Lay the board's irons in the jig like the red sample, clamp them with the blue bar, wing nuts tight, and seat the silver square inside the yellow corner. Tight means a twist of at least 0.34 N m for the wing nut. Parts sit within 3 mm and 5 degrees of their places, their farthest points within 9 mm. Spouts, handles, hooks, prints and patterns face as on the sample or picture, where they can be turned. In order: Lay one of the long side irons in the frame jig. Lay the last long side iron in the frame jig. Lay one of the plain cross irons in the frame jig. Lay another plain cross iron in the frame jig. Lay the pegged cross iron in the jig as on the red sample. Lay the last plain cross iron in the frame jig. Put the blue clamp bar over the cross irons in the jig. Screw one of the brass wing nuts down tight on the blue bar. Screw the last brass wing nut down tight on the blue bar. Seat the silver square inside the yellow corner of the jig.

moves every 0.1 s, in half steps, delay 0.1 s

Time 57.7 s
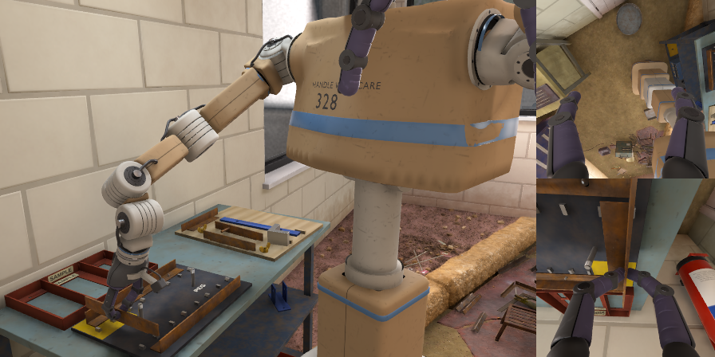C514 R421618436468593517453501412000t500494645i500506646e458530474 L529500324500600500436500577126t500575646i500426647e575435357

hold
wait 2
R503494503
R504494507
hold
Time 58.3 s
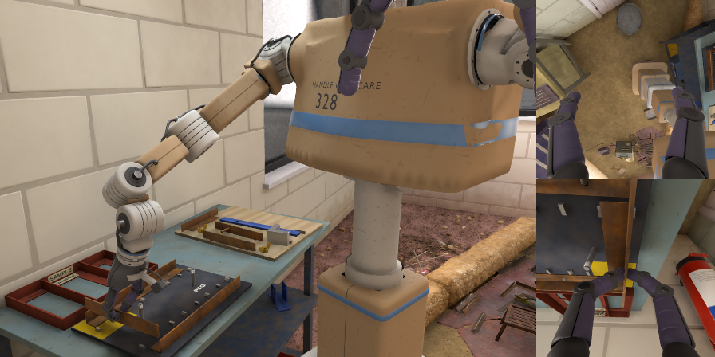C514 R421618436468593517453500411000t500494645i500506646e458531474 L529500324500600500436500577126t500575646i500426647e575435357

R503494505
hold
hold
R500500502501498506500
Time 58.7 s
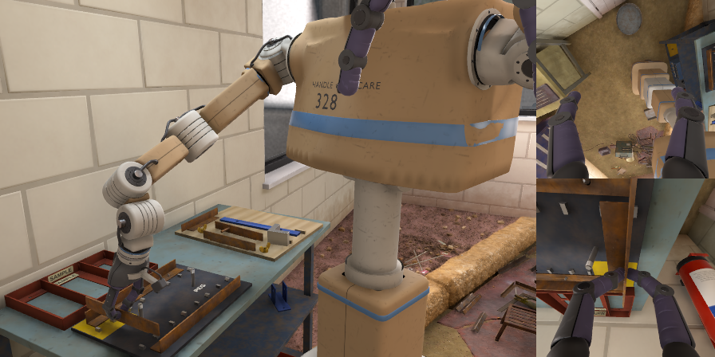C514 R421618437468593517453500412000t500494645i500506646e458531475 L529500324500600500436500577126t500575646i500426647e575435357

R500506502503498512500
R503508503502498510500
R505508503501498506500
R508504500
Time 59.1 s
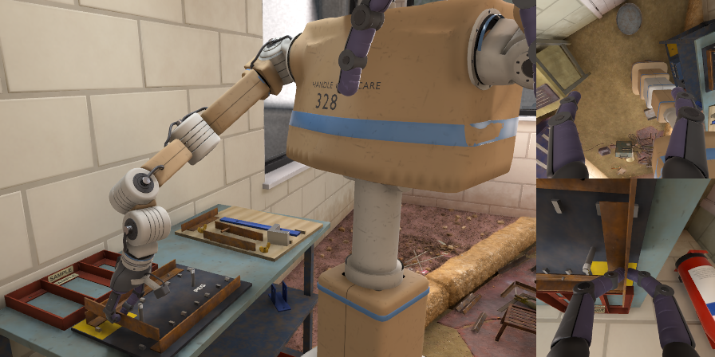C514 R421620437463591518455499411000t500494645i500506646e459532475 L529500324500600500436500577126t500575646i500426647e575435357

R510500498500500500500
R506500501497500497500
R502504502494500491500
R501512504496500491500
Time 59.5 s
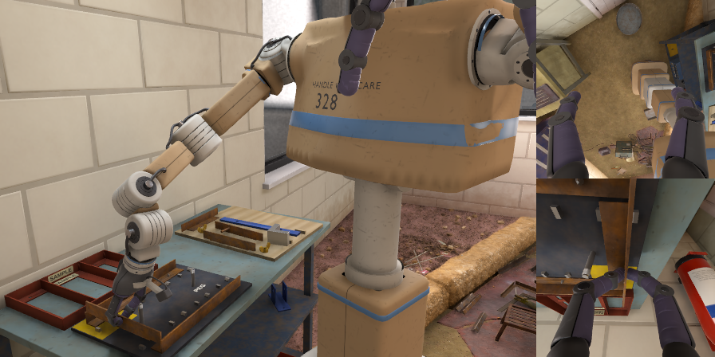C514 R422622436464592517455498411000t500494645i500506646e460533475 L529500324500600500436500577126t500575646i500426647e575435357

R501516504497500495500
R502516502
R504512501
R504506501500500500500
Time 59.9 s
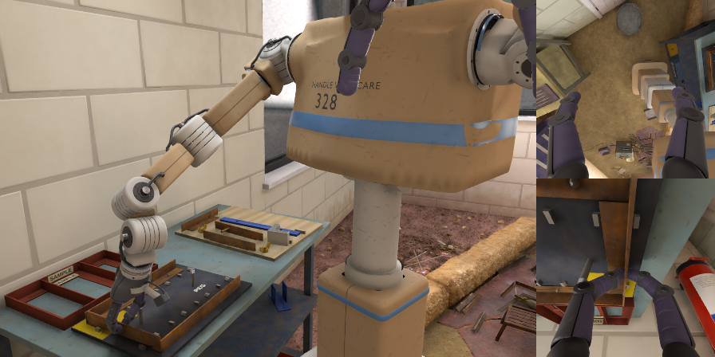C514 R421626437467593515455499411000t500494645i500506646e461533474 L529500324500600500436500577126t500575646i500426647e575435357

R503504503
R501502504
R499502506
hold
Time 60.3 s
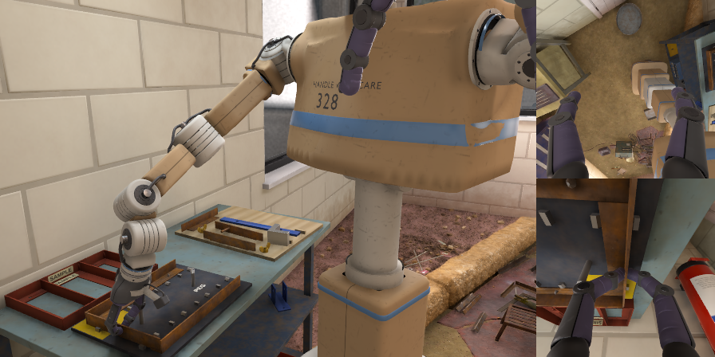C514 R421627436467593515455499411000t500494645i500506645e461534473 L529500324500600500436500577126t500575646i500426647e575435357

hold
hold
hold
Rt500515492i500477487
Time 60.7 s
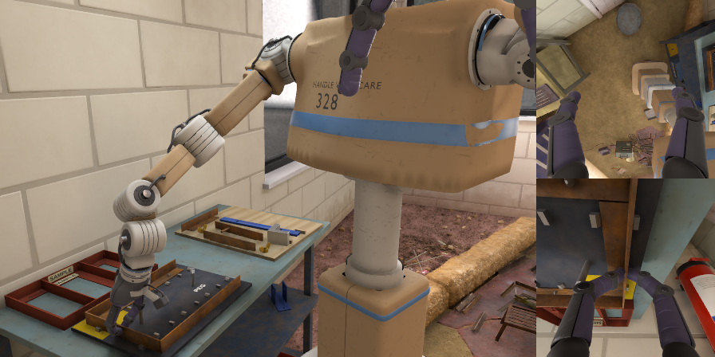C514 R421627437467593515455499411000t500494645i500506645e461534473 L529500324500600500436500577126t500575646i500426647e574435357

R501498506t500499500i500499500
Rt500498500i500502500
R501496506t500496500i500504500
Rt500495500i500506500
R503492505t500493500i500507500
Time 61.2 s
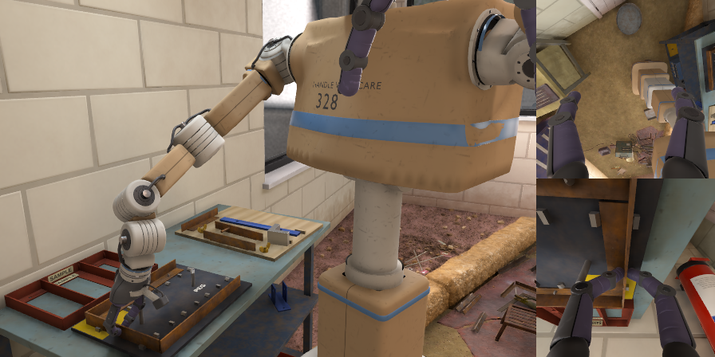C514 R421627437467593515455499411002t500490645i500509646e461534473 L529500324500600500436500577126t500575646i500426647e575435357

R503478505t500496501i500505501
R503460503
R504444507
R504434520498496502500e472484531
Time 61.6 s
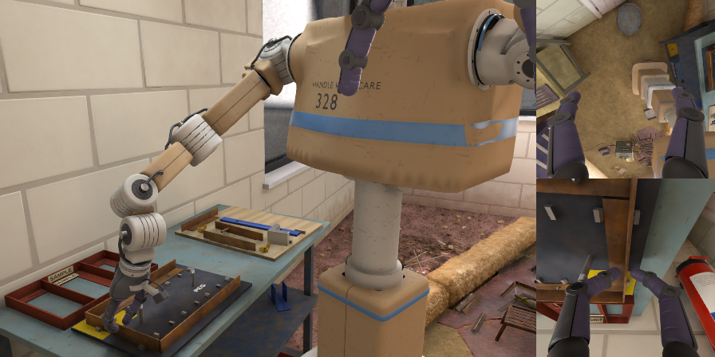C514 R421623437467593515455498411014t500485646i500515646e459533476 L529500324500600500436500577126t500575646i500426647e575435357

R507438552498486509500e466498571
R510454586499480513500
R511474606504476511500
R512490612512474510500
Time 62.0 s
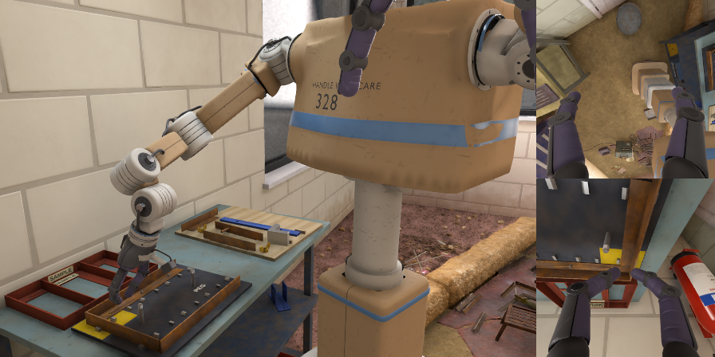C514 R422611446461591510463494407014t500485646i500515647e452533492 L529500324500600500436500577126t500575646i500426647e575435357

R513498610517476504500e485482581
R511498610518478500500e477460573
R511498606522480495500e476452558
R513498610525478493500e478450552
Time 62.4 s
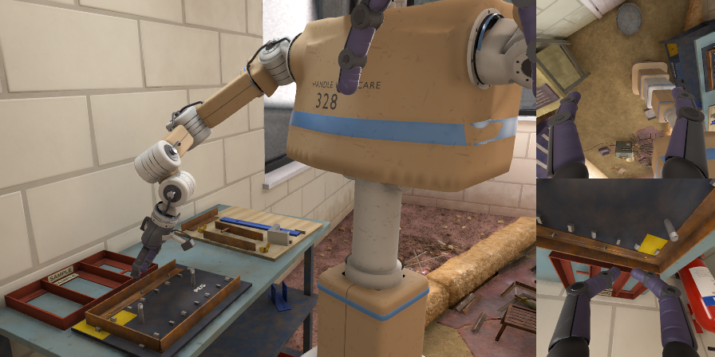C514 R424610470454588511481502402014t500485646i500515647e449530512 L529500324500600500436500577126t500575646i500426647e575435357

R513498608525480491500e484452548
R511498610524480489500e493458553
R511496606524480487500
R511496608525480484500
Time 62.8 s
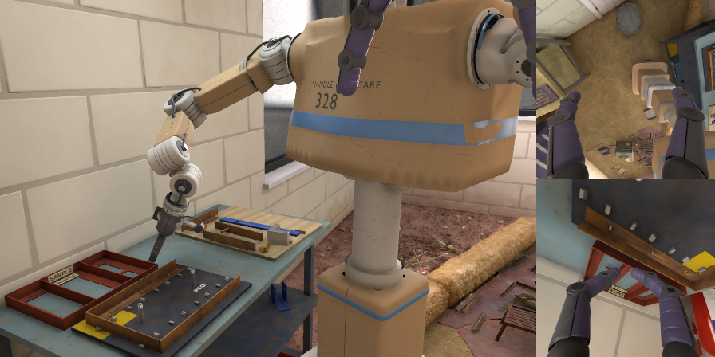C514 R426610494457588520498521402014t500485646i500515647e446519525 L529500324500600500436500577126t500575646i500426647e575435357

R511498606523480485500
R511498606523480483500
R511496606521480481500
R510496604518480480500
